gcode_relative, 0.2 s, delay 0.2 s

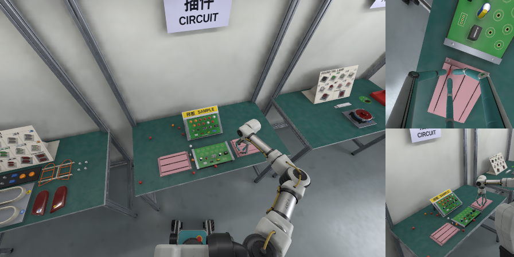R 640 -376 808, -5 -2 -100, 100 8 -5, 19, tips 0 -16 199, 14 8 199, -14 8 200. Base. Camera 77 -9 1881, 58 1 -81, 0 -100 0

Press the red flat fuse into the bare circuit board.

G91 G1 X-0.5 Y0.1 Z0.0 A0.2 B-0.2 C0.8 S19.8
